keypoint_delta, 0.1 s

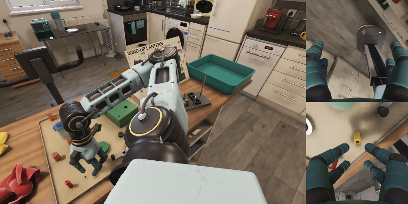R -215 501 229, -3 99 -15, 98 0 -21, 26, tips 19 -21 131, 19 21 131, -19 21 131, -19 -21 131. L -302 284 -277, 0 100 0, 12 0 99, 112, tips 19 66 131, 19 -66 131, -19 -66 131, -19 66 131. Base. Head -83 41. Camera 565, 0 66 75, 100 0 0

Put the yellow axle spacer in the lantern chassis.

R500505500505501500496501501i500500500m500500500r500500500 L500500500 B500500500
